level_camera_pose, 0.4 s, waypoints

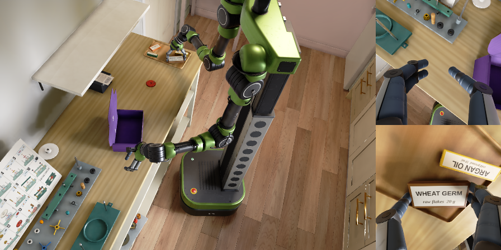R 56 1549 1711, 0 100 0, 97 0 25, 107, tips 0 -61 147, 12 63 147, -12 62 148. L -169 1432 795, -58 81 -12, -20 0 98, 39, tips 0 29 145, 12 -28 146, -12 -28 146. Base. Camera 2434, 7 80 59, 100 -9 0
R514887678500600500597500525107t500500500i500500500m500500500 L458858449442581488480500598039t500500500i500500500m500500500 B500500500

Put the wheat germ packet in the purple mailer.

R511877672498600501595501530092t500507501i500491501m500495501 Lt500499500
